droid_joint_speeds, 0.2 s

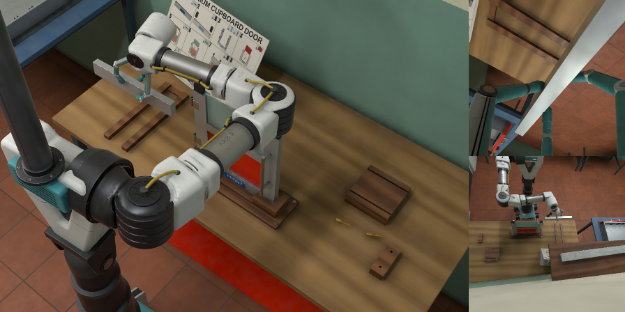R joints 84 11 -91 107 77 -65 -78, 481 244 281, 4 42 -90, -100 9 -1, 41, tips 0 -10 200, 31 17 199, -30 18 199. Torso joints 420. Base. Camera -401 -690 1569, 51 34 -79, 55 -83 0

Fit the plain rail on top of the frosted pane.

[0.22, 0.38, 0.27, 0.31, 0.37, -0.22, -0.10, 0.78, 0.000, 0.000, 0.000, 0.000, 0.000, 0.000, 0.000, 0.000, 0.000, 0.000, 0.000, 0.000, 0.00]
